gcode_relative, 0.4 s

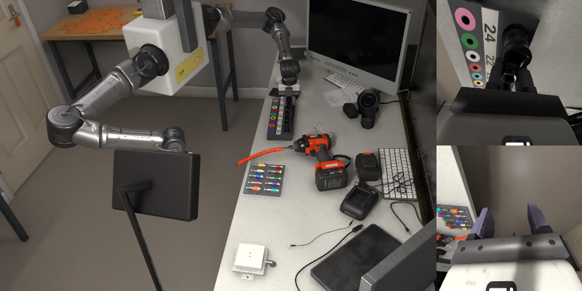R 310 -441 169, 0 0 -100, -84 -55 0, 64. L 397 297 56, 0 0 -100, 95 32 0, 27. Base. Camera 993 -1182 1091, -45 64 -62, 86 49 -12

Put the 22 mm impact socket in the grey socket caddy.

T2 G91 G1 X0.3 Y0.2 Z-2.9 A0.0 B0.0 C0.0 S37.7
